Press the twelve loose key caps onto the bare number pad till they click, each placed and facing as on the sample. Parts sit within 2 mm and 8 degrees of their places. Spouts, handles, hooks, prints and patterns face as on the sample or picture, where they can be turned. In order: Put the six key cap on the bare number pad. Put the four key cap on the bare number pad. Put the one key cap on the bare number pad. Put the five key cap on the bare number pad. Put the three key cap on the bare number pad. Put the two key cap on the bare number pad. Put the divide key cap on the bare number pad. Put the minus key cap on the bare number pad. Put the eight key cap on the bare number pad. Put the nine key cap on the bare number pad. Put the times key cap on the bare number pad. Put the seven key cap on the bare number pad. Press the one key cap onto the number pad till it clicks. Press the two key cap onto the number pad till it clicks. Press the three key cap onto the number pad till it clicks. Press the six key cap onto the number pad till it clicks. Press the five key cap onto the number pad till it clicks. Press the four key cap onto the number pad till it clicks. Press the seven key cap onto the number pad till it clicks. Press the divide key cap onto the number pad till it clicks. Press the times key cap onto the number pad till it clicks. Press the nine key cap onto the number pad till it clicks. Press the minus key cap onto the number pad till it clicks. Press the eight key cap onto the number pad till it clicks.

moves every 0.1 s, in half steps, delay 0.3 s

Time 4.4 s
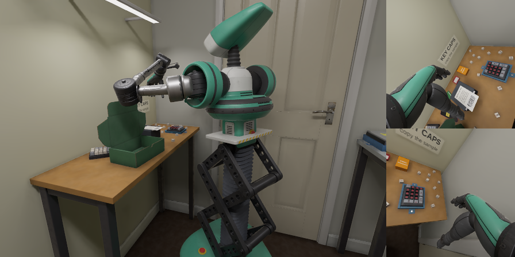C515 R512554597500600500437500578096t515488623i521606624m504606625r487607622l472604602e601549585 L450530546500600499562499422096t515512623i521394624m504394625r487393622l472396602e434518456

hold
Lm500502500
Li498500500m500519499r500511501l500502501
Li496500500m500544485r500542494l502524507
Li495500500m501556462r502564467l506554496
Lm502543456r503552448l507562468
Li498500500m502519468r502525453l504539454
Lr501504475l502513465
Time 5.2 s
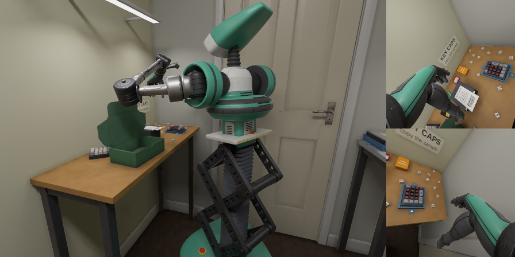C515 R512554597500600500437500578096t515488623i521606624m504606625r487607622l472604602e601549585 L450530546500600499562499422081t515512623i517394624m504437611r488435615l474421609e434518456

Lm501501494l501500485
Li500501500m500500495r500500497l501500493
L500492500t500494501i500506501
L500480503t500489501i500511501
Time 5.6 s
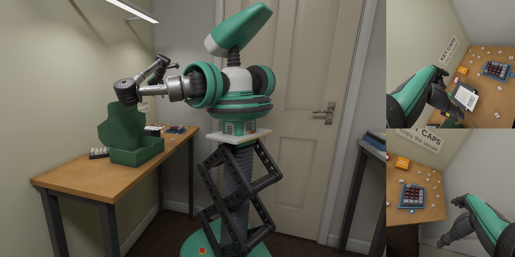C515 R512554597500600500437500578096t515488623i521606624m504606625r487607622l472604602e601549585 L450530546500600499562499422072t515512623i516395624m506456578r490460568l479461564e434518456

L495474522501498502500t500488501i499514499
L484476550501496502500t500489499i499514492
L477484576500494500500t500490494i500514485
L470492592500492500500t500488487i501512485
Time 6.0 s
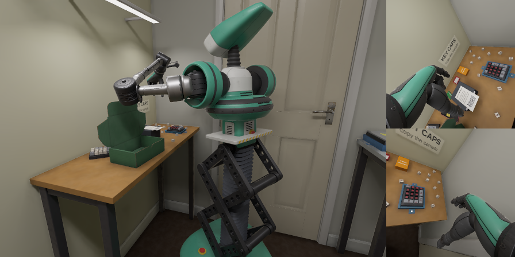C515 R512554597500600500437500578096t515488623i521606624m504606625r487607622l472604602e601549585 L450527548500600500563500422056t515502624i515406625m506456574r490460566l479461559e434517459

L470498599500490500500t501489484i502510490
L469500601501490502500t501490487i502510496
L469504601501492502500t501489493i501506499
L469508601503492500500t500493499i500501500e533482574
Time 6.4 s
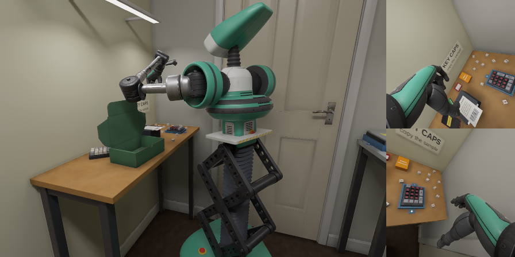C515 R512554597500600500437500578096t515488623i521606624m504606625r487607622l472604602e601549585 L444525565500600499567499425033t516488613i516424609m506456574r490460566l479461559e437515474

L471522597503492500500t500494499i501507498m500500498r500499499l500499499e535488567
L471540591503490503500t500501500i500502500m500501500r500499500l500499500e536496563
L475562580501490502500t500499499m500500501e537510558
L479574569503490500500t500498500m500500501l500500501e534518547
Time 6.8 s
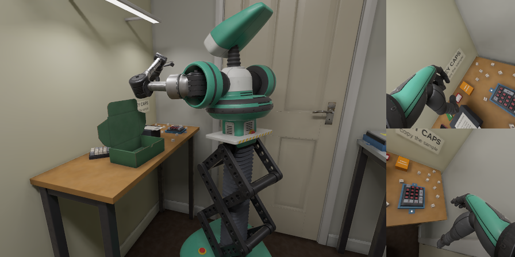C515 R512554597500600500437500578096t515488623i521606624m504606625r487607622l472604602e601548585 L438527585501600499571499429020t517478607i517430607m506456574r490460566l479461559e443512490

L482586556503492500500t501494498i501505498m500500499r500500499l500500499e529526536
L484596544503492503500t501498500i500499500m500500499r500501500l500501500e525532531
L488600536501490502500m500499500e526536522
L490602529501490502500m500500501r500500501e525538518
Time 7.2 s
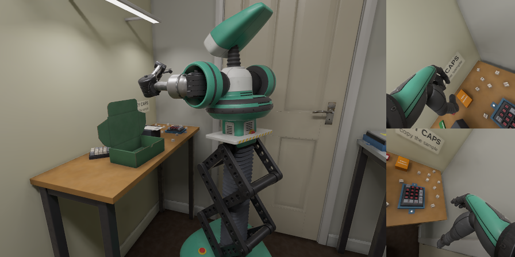C515 R512554597500600500437500578096t515488623i521606624m504606625r487607622l472604602e601549585 L434541599501600499575499434016t517475606i517432607m506457574r490459566l478460559e450514500

L492604522503490500500e521538513
L496606517501492502500
L497606513501492502500
L498606510500492500500
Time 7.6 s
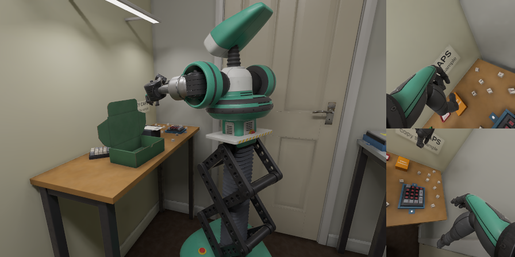C515 R512554597500600500437500578096t515488623i521606624m504606625r487607622l472604602e601549585 L432561605500600499579500439016t518475606i517431607m506457574r490460566l478461559e456521505

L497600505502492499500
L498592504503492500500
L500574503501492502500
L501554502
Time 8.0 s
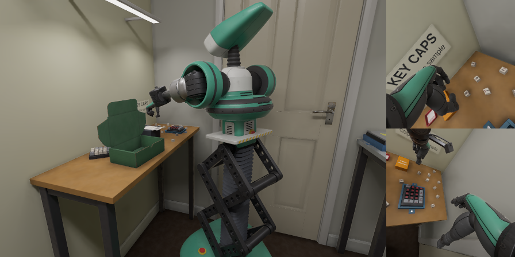C515 R512554597500600500437500578096t515488623i521606624m504606625r487607622l472604602e601549585 L431582607501600499582499443016t518475606i517431607m506457575r490460566l478461559e462529508

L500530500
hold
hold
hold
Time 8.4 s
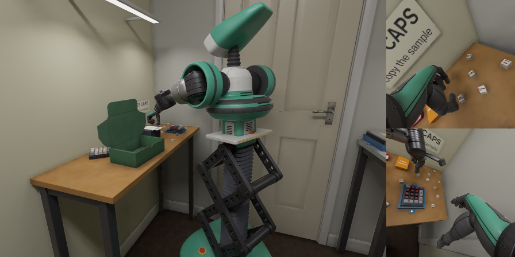C515 R512554597500600500437500578096t515488623i521606624m504606625r487607622l472604602e601549585 L431594608500600500584500446016t518475606i517431607m506457575r490460566l478461559e466533510

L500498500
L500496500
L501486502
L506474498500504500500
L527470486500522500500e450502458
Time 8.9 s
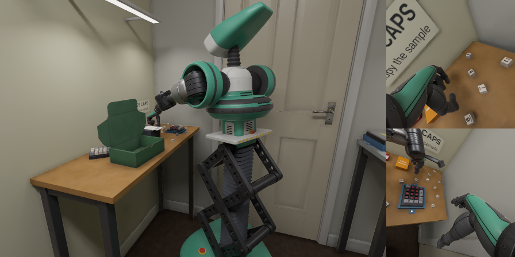C515 R512554597500600500437500578096t515488623i521606624m504606625r487607622l472604602e601549585 L431594608500600500584500446016t518475606i517431607m506457575r490460566l478461559e466533510

L548476471500540500500
L564492461500552500500
L565506462500552500500
L548520473499542498500
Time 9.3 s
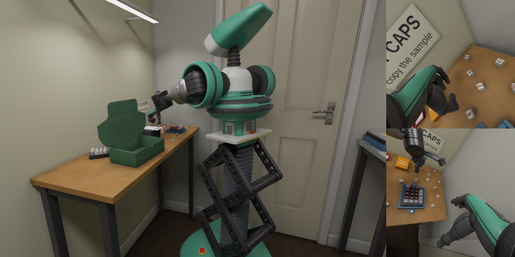C515 R512554597500600500437500578096t515488623i521606624m504606625r487607622l472604602e601549585 L436589605499600500576500435016t518475606i517431607m506457575r490460566l478461559e458534503

L525522487499528498500
L507516496
hold
hold
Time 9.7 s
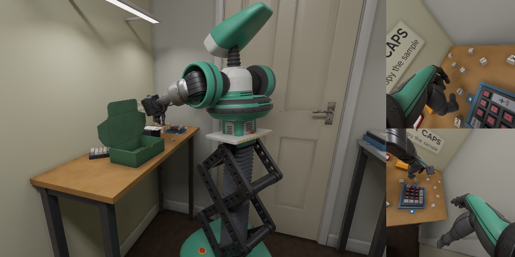C515 R512554597500600500437500578096t515488623i521606624m504606625r487607622l472604602e601549585 L445592600499600500555500416016t518475606i517431607m506457575r490460566l478461559e452538494

hold
L507506502500502500500
L512516505
L511524504t500497499i500502499m500500499r500500499
L505524503t500498500i500502500m500499500
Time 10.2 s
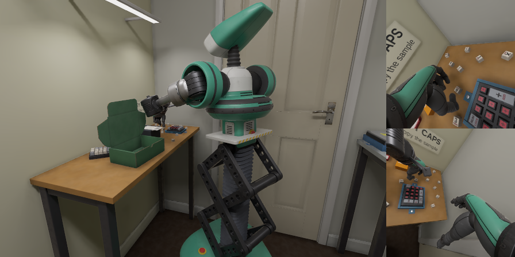C515 R512554597500600500437500578096t515488623i521606624m504606625r487607622l472604602e601549585 L445593600500600500553500416016t518475606i517431607m506457575r490460566l478461559e452538494

L500518500i500501500m500500499
L500510500t500497499i500503499m500500498r500500498l501499499
Lt500497500i500504500m500500501r500500501l501500500
Lm500500501r500500501
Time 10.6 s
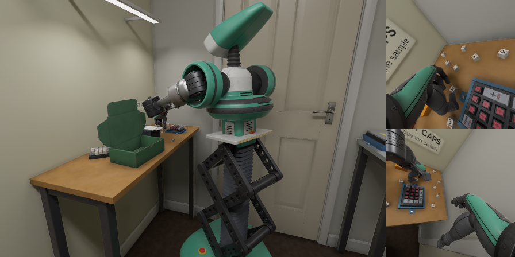C515 R512554597500600500437500578096t515488623i521606624m504606625r487607622l472604602e601549585 L447597601500600500553500415014t518473606i517432607m506456574r490460566l478461559e454540495

L500500500t500498501i500504501l500500501
Lt500498501i501504501
Lt500498500i501505500
Lt500497500i501505500
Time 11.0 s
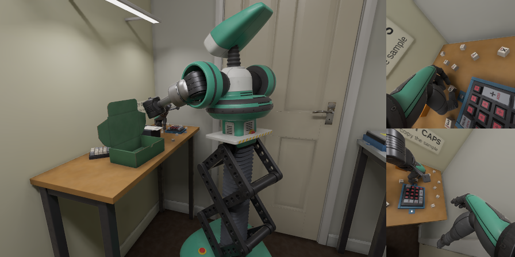C515 R512554597500600500437500578096t515488623i521606624m504606625r487607622l472604602e601549585 L447598601500600500553500415009t518470606i518436608m506457574r490460566l479461559e454540495

Lt500497500i500505500
Lt500497500i500505500
Lt500500499i500501499
Lt501498497i501503497m500500498r500500498l500500498
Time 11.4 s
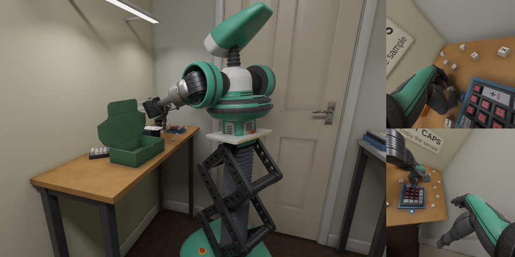C515 R512554597500600500437500578096t515488623i521606624m504606625r487607622l472604602e601549585 L447598601500600500553500415004t517467607i519441608m506457574r490460566l479461560e454540495

Lt501495496i501505496m500500497r500500497l501500497
Lm500500497
Lt500494497i501507497m500500497r500500497l501499497
L500496500m500500497r500500497
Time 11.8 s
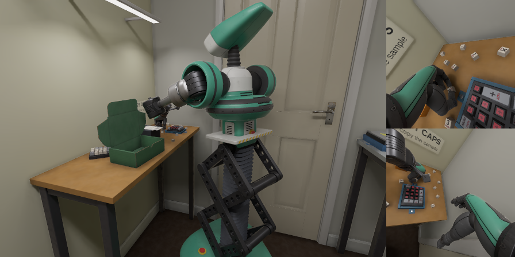C515 R512554597500600500437500578096t515488623i521606624m504606625r487607622l472604602e601549585 L447598601500600500553500415004t518467606i519441608m506456573r490460565l479461558e454540495

L502484499500504500500m500500497l500500498
L504466499500510500500m500500497r500500497l500500498
L517448496500530500500e477476485
L535440489500552500500m500500497r500499497l500499498
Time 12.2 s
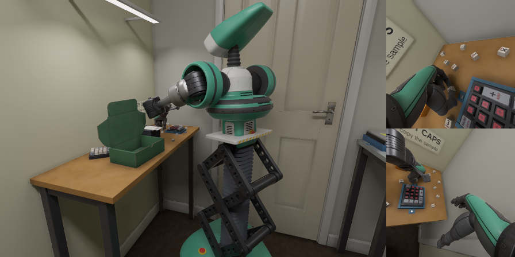C515 R512554597500600500437500578096t515488623i521606624m504606625r487607622l472604602e601549585 L447597600500600500552500415003t518467607i518441608m506456569r490460561l479460555e454540494

L563452482500570500500
L583470478500578500500m500500497r500499498l500499498
L590488478500576500500
L582498480500570500500m500499498r499499498
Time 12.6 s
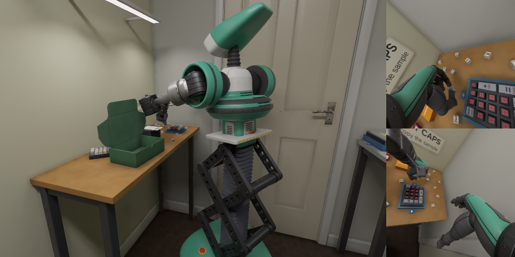C515 R512554597500600500437500578096t515488623i521606624m504606625r487607622l472604602e601549585 L454587599499600500523500403003t518467607i518441608m506456566r490459558l479459553e449536490

L564504484499554498500
L545506489500538497500
L523504494500520497500
Lr500498499l500499499
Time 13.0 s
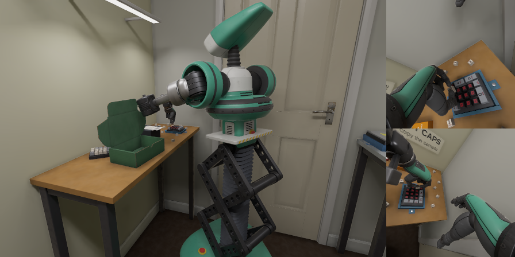C515 R512554597500600500437500578096t515488623i521606624m504606625r487607622l472604602e601549585 L470586595499600500477500403004t518467607i518441608m506456563r490458556l478459552e448537489

L502500499
hold
hold
L502506499500512500500
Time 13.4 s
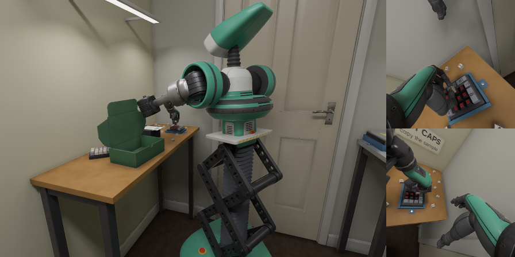C515 R512554597500600500437500578096t515488623i521606624m504606625r487607622l472604602e601549585 L473587594500600500468500405004t518467607i518441608m506455563r490457556l478458551e448537489

L506514498500520500500
L506518498500518500500
L502516499e501498504
L500514500e500498503
L500510500
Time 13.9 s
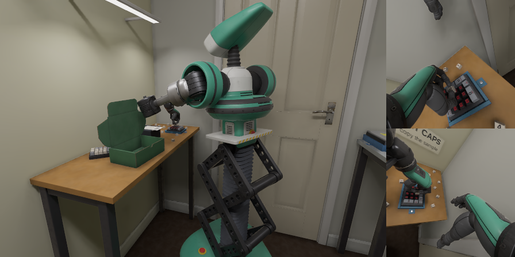C515 R512554597500600500437500578096t515488623i521606624m504606625r487607622l472604602e601549585 L474588594500600500460500408004t518467607i518441608m506455563r490457555l478458551e449539489

L502510499
Lt500496498i501505498
Lt500499499i500502499
Lt500501500i500499500
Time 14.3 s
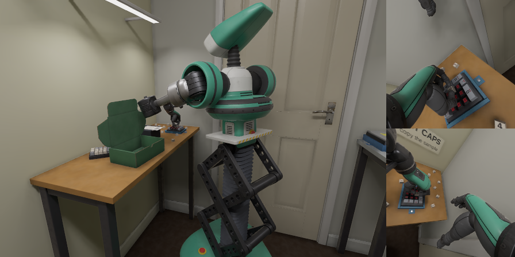C515 R512554597500600500437500578096t515488623i521606624m504606625r487607622l472604602e601549585 L474591594500600500458500409004t518467607i518441608m506455563r490457555l478458551e449539489

Lt500502500i500498500
Lt500503500i500497500
Lt500503500i499495500m500501503r500502502l500501502
Lt500501500m500501506r500502504l500501503
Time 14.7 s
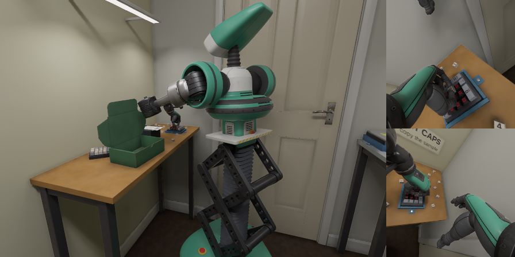C515 R512554597500600500437500578096t515488623i521606624m504606625r487607622l472604602e601549585 L474592594500600500458500409004t518468607i518441608m506455563r490457555l478458551e449539489

Lr500503505l501503504
Lm500500506r500501506l501501504
Lm500500505
Lr500500504l500500502
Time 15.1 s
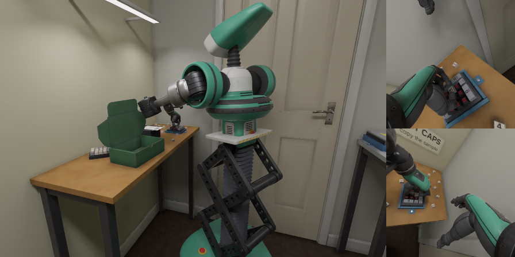C515 R512554597500600500437500578096t515488623i521606624m504606625r487607622l472604602e601549585 L474592594500600500458500409009t518470607i518436608m506457567r490459558l478459553e449539489

Ll500500502
Lm500500501r500500502
hold
L502492499t499505501i499495500r500500501l501500501
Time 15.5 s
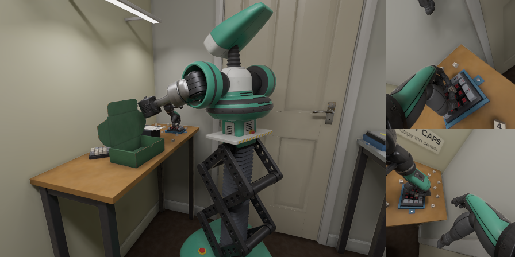C515 R512554597500600500437500578096t515488623i521606624m504606625r487607622l472604602e601549585 L474592594500600500458500409009t518470607i517436608m506457573r490460564l478460557e449539489

L503480497498504501500m500500501
L512470493498518501500t500504500
L529472484500540500500t500502499l500501501
L545480476500562500500
L554490471500576500500
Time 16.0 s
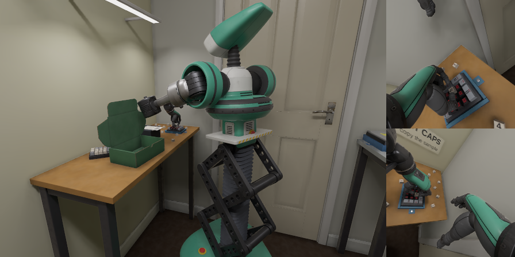C515 R512554597500600500437500578096t515488623i521606624m504606625r487607622l472604602e601549585 L474589593500600500457500410015t517474607i517431608m506457574r490460566l479460558e449537490

L555496463500580500500
L550500454500582500500
L527500444500584500500
L500500440497584500500e508488516
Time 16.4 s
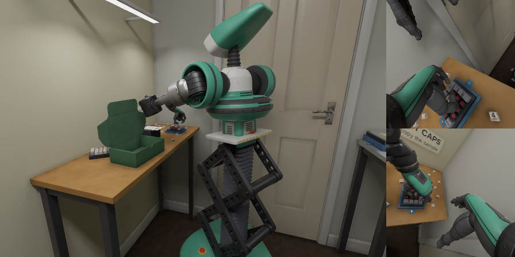C515 R512554597500600500437500578096t515488623i521606624m504606625r487607622l472604602e601549585 L483586588500600500423500437017t517475606i517431608m506457574r490460566l478461559e452538493

L475502441497584500500
L460504445498584501500
L458512452498580501500
L461524459498572501500
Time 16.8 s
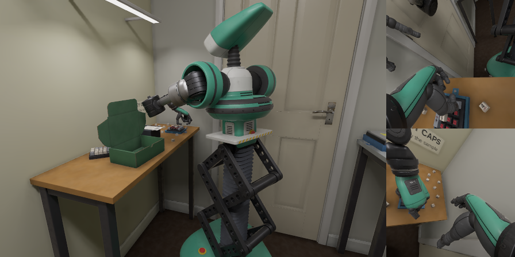C515 R512554597500600500437500578096t515488623i521606624m504606625r487607622l472604602e601549585 L487586577500600500401500489017t517475606i517431608m506457574r490460566l478461559e453537496

L474530472498560501500
L484528484498546501500
L493520495498528501500
L497510500498512501500
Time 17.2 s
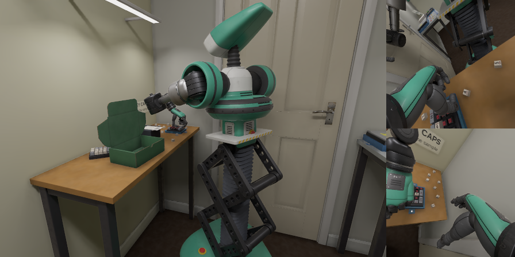C515 R512554597500600500437500578096t515488623i521606624m504606625r487607622l472604602e601549585 L479589568501600501409500541017t517475606i517431608m506457574r490460566l478461559e456536500

hold
hold
hold
L495508494
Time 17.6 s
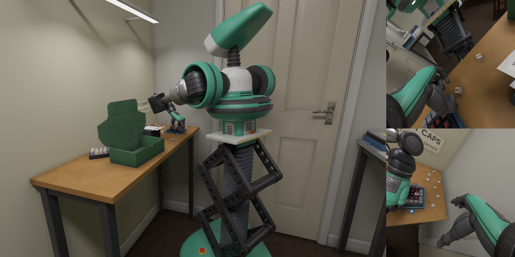C515 R512554597500600500437500578096t515488623i521606624m504606625r487607622l472604602e601549585 L478592567500600500417500556017t517475606i517431608m506457574r490460566l478461559e459535503

L491516492
L491524492
L496526495
L500522497500502500500
L500514500
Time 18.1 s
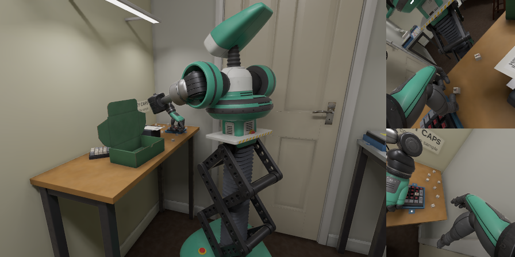C515 R512554597500600500437500578096t515488623i521606624m504606625r487607622l472604602e601549585 L477594566500600500417500556017t517475606i517431608m506457574r490460566l478461559e458537502

L500504500
hold
hold
hold
